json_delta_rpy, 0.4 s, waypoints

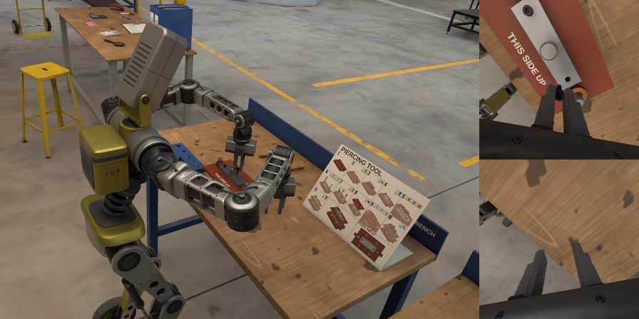R 374 -360 191, 0 -1 -100, 87 -50 0, 35. L 425 -71 177, 0 1 -100, 73 -68 -1, 12. Base. Camera -392 -1165 1032, 51 69 -51, 83 -55 10

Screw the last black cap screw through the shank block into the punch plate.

{"right": {"position": {"x": 0.0, "y": 0.4, "z": 0.5}}, "left": {"position": {"x": 9.6, "y": -9.2, "z": -22.1}, "rotation": {"roll": -0.6, "pitch": -0.4, "yaw": 12.2}, "grip": 0.00}, "base": {"forward": 0.2, "left": 0.0, "turn_left": 0.0}}
